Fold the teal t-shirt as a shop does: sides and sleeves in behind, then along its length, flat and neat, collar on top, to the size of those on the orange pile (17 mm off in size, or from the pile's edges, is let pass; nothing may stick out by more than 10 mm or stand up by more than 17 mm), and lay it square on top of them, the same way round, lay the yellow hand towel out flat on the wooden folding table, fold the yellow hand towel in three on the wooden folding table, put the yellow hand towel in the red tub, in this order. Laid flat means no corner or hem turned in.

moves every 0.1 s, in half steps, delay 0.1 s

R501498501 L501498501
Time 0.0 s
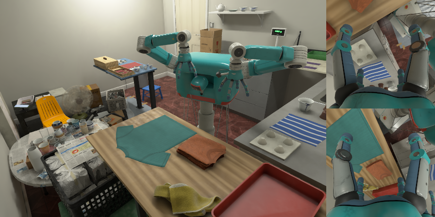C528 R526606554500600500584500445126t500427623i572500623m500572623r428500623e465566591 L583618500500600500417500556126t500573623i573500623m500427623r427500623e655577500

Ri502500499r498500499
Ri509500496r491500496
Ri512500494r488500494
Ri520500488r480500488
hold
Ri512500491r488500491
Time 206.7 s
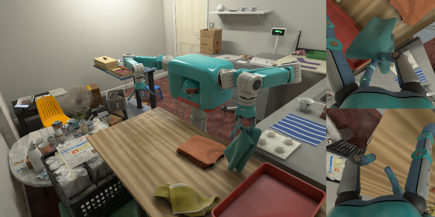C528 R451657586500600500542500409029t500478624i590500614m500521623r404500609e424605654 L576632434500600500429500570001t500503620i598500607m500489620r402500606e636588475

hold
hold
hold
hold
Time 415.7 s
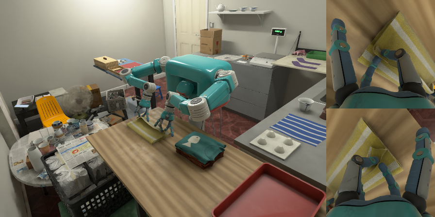C528 R450683565467591473570543558024t500476622i589500615m500514621r414500617e420630635 L487684519468591473430458442022t500519622i588500615m500483622r413500616e535623468

R509494508510500488500t500492501m500516501r496500496 L508494506510500488500t500513500i507500494m500486500
R508492509511500486500i503500497r497500497 L509492508511500486500t500504500m500496500
R509492508511500486500i503500497r497500497 L511492509511500486500
R509492508511500486500r497500498 L511492509511500486500t500499500r497500497
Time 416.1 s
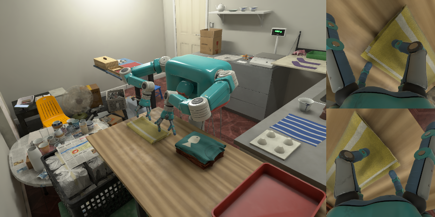C528 R452682567476595480573531560061t500463623i594500611m500537623r409500613e420628634 L489683520477595480427470439062t500538623i595500609m500463623r407500612e536623467

R511492509510500488500 L509492508512500489500r497500497e504490495
R509490508509500489500 L509492508510500490500e503492497
R508492506509500489500r496500496 L508492506509500489500r498500498
R506494505509500489500 L506492505509500489500r498500498
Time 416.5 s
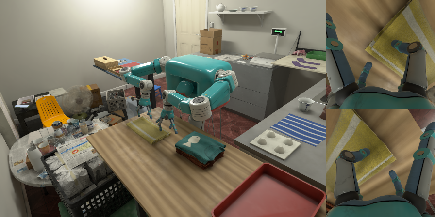C528 R453681568484598487575521562060t500463624i593500611m500537623r407500612e420627634 L491682522484598487425480438061t500537623i596500608m500463623r408500612e536621467

R506490505508500491500 L505490504508500491500r498500498
R506488502506500492500 L505490504506500492500r498500498
R503482503506500492500 L503482503506500492500
R502480501506500492500 L502478501505500494500
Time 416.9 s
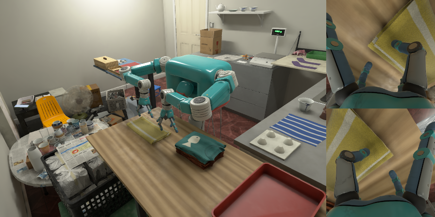C528 R455680569491599493577512563060t500463624i593500611m500537623r404500609e420626634 L492681523491599493423489437061t500537623i596500608m500463623r409500613e537621466

R500484500 L502484501503500497500r496500497
L502492501501500498500
hold
Lr497500497
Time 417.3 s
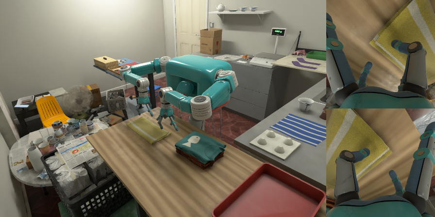C528 R455677569494600495577507563060t500463624i593500611m500537623r404500608e419624633 L492678523495600496423493437061t500537623i596500608m500463623r408500613e537620466

Lr497500497
Lr497500497
Lr498500498
hold
hold
Lr498500498
Lr498500498
Lr498500498
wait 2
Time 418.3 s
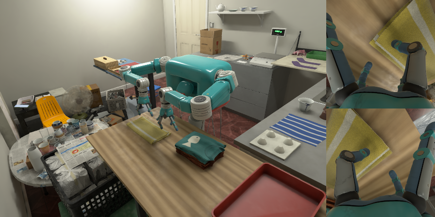C528 R455677569494600495577508563060t500463624i593500611m500537623r404500608e419624633 L492678523495600496423493437061t500537623i596500608m500463623r410500614e537620466

Lr496500497
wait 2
Lr497500497
Lr497500497
Lr497500497
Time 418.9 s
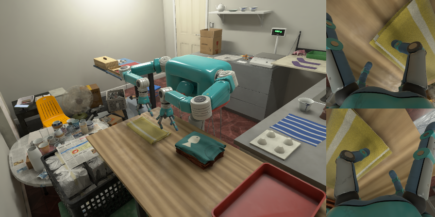C528 R455677569494600495577508563060t500463624i593500611m500537623r404500608e419624633 L492678523495600496423493437061t500537623i596500608m500463623r407500611e537620466

Lr498500498
R500496503 L500498500500502500500t500495500m500505500r496500497
R499492504501502498500 L497496500500508500500
R496488505501504498500 L494494498498514499500
R495486506501506498500 L494492498500518497500t500496500m500504500
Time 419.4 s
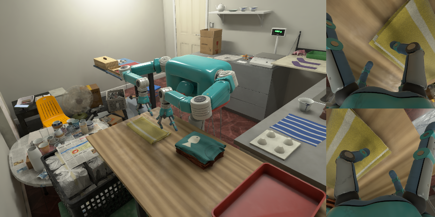C528 R454677569495600496578507563060t500463624i593500611m500537623r404500608e419624634 L492678523495600496421493440053t500533623i596500608m500467623r406500611e537620466

R494486508501506498500 L494492498501520498500t500494499i499500501m500509498r499500499
R494484508501508498500 L493490497501522498500t500498500i501500500m500503500r498500498
R494482508503508497500 L493490497501524498500t500494499i499500501m500509498r499500499
R494482508503508497500 L493492497501526498500t500501501i500500499m500498501r497500497
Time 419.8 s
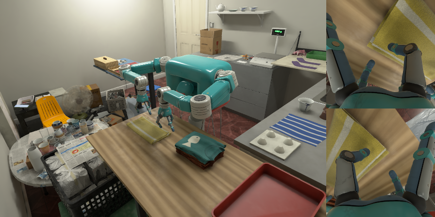C528 R453674571496600497581505559060t500463624i593500611m500537623r404500608e419622635 L490676522496600497412495453043t500529623i597500608m500472622r406500610e537618466

R492482509503508497500 L493494497500526497500
R492482509503510497500 L491494495500528497500i502500498
R491482511503510497500 L491494495501528498500
R491482511503510497500 L491494495501530498500t500501500r498500498
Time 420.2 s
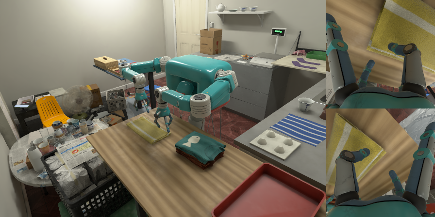C528 R451670573499600500585501553060t500463624i593500611m500537623r404500608e419619638 L488676521497600498403497474045t500529623i594500611m500471623r406500610e536617466

R491480511501510498500 L491494495500532497500
R490480512500512500500 L490496497500532497500
R490482512500514500500 L491496498501532498500r497500497
R491482514500516500500 L493496497501534498500
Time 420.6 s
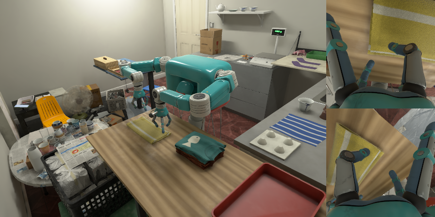C528 R448666575500600500590500544060t500463624i593500611m500537623r404500608e419617641 L485675520498600499400498498046t500530623i595500610m500471623r406500611e536617467

R491482511500516500500 L491496495500534497500
R490482512500514500500 L491498495500534497500
R490482512500514500500 L491498495501534498500
R490482512500516500500 L489500494500532500500
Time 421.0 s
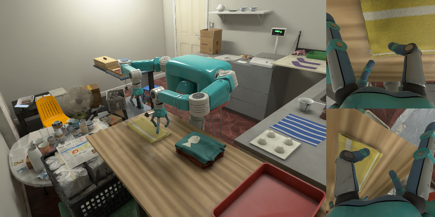C528 R446663578500600500594500534060t500463624i593500611m500537623r404500608e419614645 L483675519500600500403500524046t500530623i595500610m500471623r406500611e535616467

R490482512500516500500 L489502494500532500500
R490484512500514500500 L491502495500532500500
R490484512500514500500 L491504495500532500500
R493484512500514500500 L491506495500532500500
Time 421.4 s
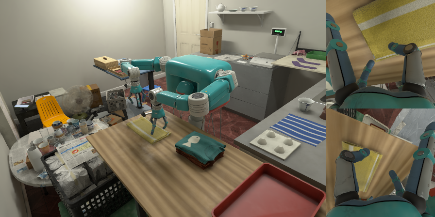C528 R444660580500600500597500523060t500463624i593500611m500537623r404500608e419612648 L481676517500600500411500546046t500530623i595500610m500471623r406500611e534616468

R491484514500514500500 L491506495500530500500
R490486512500514500500 L494506495500530500500
R491486511500514500500 L495508496500528500500
R493488512500512500500 L497510497500526500500
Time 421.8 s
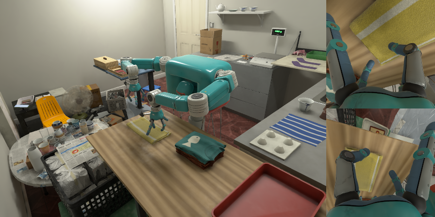C528 R441657583500600500599500513060t500463624i593500611m500537623r404500608e420610652 L479678516500600500424500565046t500530623i595500610m500471623r406500611e534617468

R494488511500512500500 L497510500500526500500
R492490509500510500500 L500510500500524500500
R492490509500510500500 L500510500500516500500
R495490509500510500500 L500514500500508500500
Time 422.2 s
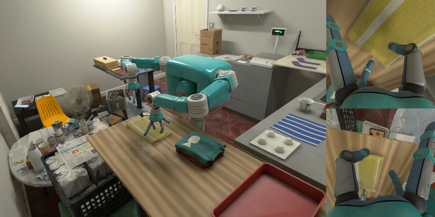C528 R440656584500600500600500506060t500463624i593500611m500537623r404500608e421609654 L478681516500600500435500576046t500530623i595500610m500471623r406500611e533618469

R497492507500508500500 L502518501
R497492507500506500500 L502520501
R498494506500506500500 L502514501
hold
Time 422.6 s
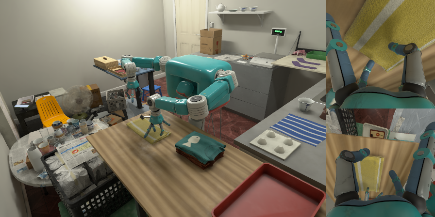C528 R439654586501600500600499499060t500463624i593500611m500537623r404500608e421608656 L478685516500600500437500577046t500530623i595500610m500471623r406500611e533621469

L502498501
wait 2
L502504501
L503508500
L503510500
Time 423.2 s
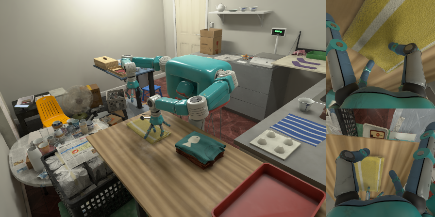C528 R438655586501600500600499499060t500463624i593500611m500537623r404500608e421608656 L478686516500600500436500577046t500530623i595500610m500471623r406500611e533621469

L502508501
hold
L502500501
hold
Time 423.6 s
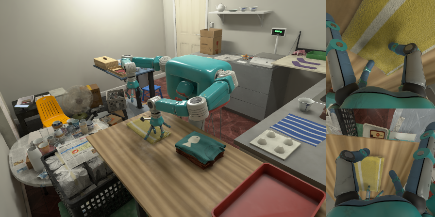C528 R439655586501600500600499499060t500463624i593500611m500537623r404500608e421608656 L479688516500600500436500577046t500530623i595500610m500471623r406500611e533623469

hold
L502502501
L500504503
L500506503
L502506501
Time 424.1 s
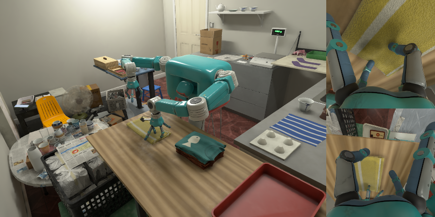C528 R439655586501600500600499499060t500463624i593500611m500537623r404500608e421608656 L478689516500600500436500577045t500529623i595500610m500471623r406500611e533623469

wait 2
L502504501t500497500i502500498m500503500r498500498
L500506500t500496500m500504500
L499506502t500496500
L500506503t500496500m500504500
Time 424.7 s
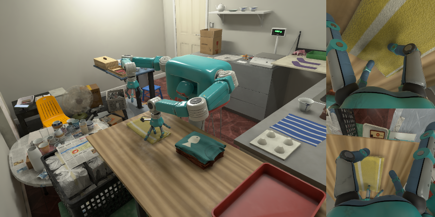C528 R439654586500600500600500499060t500463624i593500611m500537623r404500608e421608656 L478689516500600500437500577041t500527623i595500610m500472623r407500611e533623470

L500504503t500496500m500504500
L500504503t500496500i502500498
L499506504t500496500m500504500
L499506504t500495500m500504500
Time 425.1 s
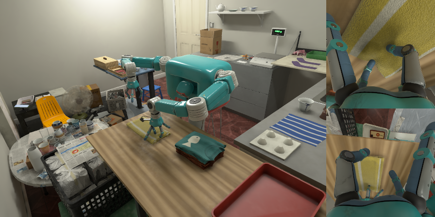C528 R439655586501600500600499499060t500463624i593500611m500537623r404500608e421608656 L478689517500600500437500577037t500524623i594500610m500474623r407500611e533623470

L497504503m500504500
L497504503t500496500m500504500
L499506504t500495500m500499500
L499506504
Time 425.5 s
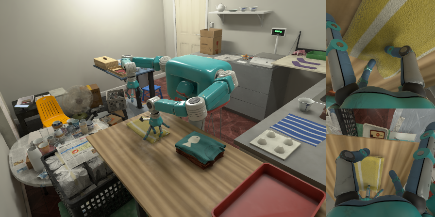C528 R439654586500600500600500499060t500463624i593500611m500537623r404500608e421608656 L477689518500600500437500577031t500519623i594500610m500475623r407500611e532624471

L499506504t500496500
L499506504t500495500
L497504503m500500501
Lt500496500
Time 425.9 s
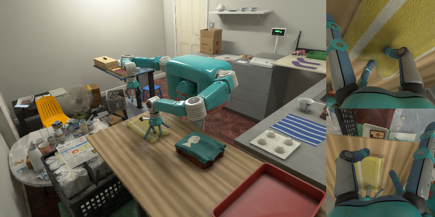C528 R439654586500600500600500499060t500463624i593500611m500537623r404500608e421608656 L476689519500600500437500577029t500514623i594500610m500472623r407500611e531624472

L502506501t500495500
Lt500495500m500501500
Lt500495500
Lt500494497i502500498m500512497
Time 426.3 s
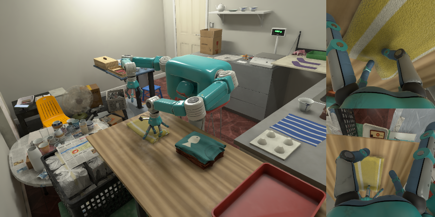C528 R439654586500600500600500499060t500463624i593500611m500537623r404500608e421608656 L476689519500600500437500577027t500510624i594500610m500470624r407500611e530624472

Lt500484489i499500500m500528488r500500499
Lt500476481i497500502m500540476r502500502
Lt500478482i495500504m500536476r505500504
Lt500482485i496500503m500529480r505500504
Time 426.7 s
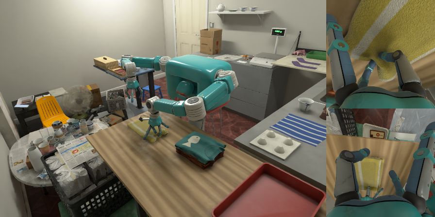C528 R439655586501600500600499499060t500463624i593500611m500537623r404500608e421608656 L476690519500600500437500577005t500502618i590500614m500483619r409500613e531624472

Li497500502r505500503
Lt500482486i498500501r504500503
L502500501
L502492501i501500499r504500502
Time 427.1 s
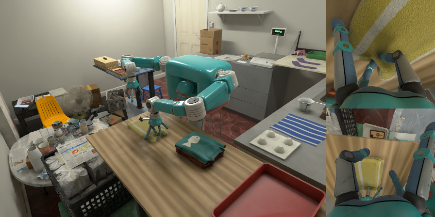C528 R439654586501600500600499499060t500463624i593500611m500537623r404500608e421608656 L476690519500600500437500577004t500502619i583500619m500484619r414500617e531624472

L502482501t500482485m500529480r502500501
L499474502t500482485i503500498
L497466503t500481485r503500502
L499462504500498503500m500529479
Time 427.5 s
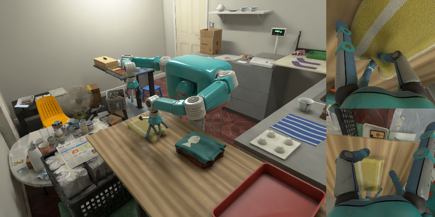C528 R439655586501600500600499499060t500463624i593500611m500537623r404500608e421608656 L476687519500600500437500577004t500501619i581500620m500484620r417500618e530622472

L500460503499498504500
L499460504496498505500t500481484m500530479r501500500
L498458506496498505500r499500499
L497458507496500505500r499500499
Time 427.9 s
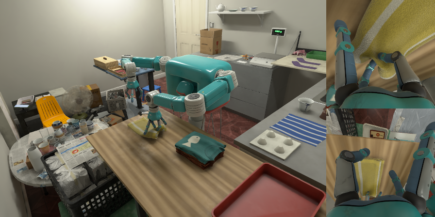C528 R439654586501600500600499499060t500463624i593500611m500537623r404500608e421608656 L475679519498600499436499576004t500501619i582500620m500484620r420500620e530618471

L496458505495500503500m500530478r502500501
L497458507495498503500t500480484
L497458507496498505500
L497462507496498505500r502500501
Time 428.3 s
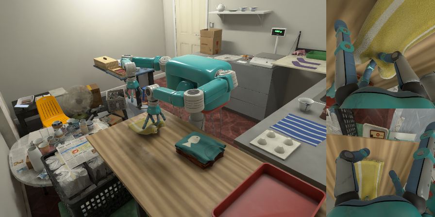C528 R439655586501600500600499499060t500463624i593500611m500537623r404500608e421608656 L474671521495600496435500576004t500501619i582500620m500484620r420500620e529612472

L495466506496498505500t500480483
L497468507496498505500m500531477
L497470507496500505500r501500500
L495476506497500503500
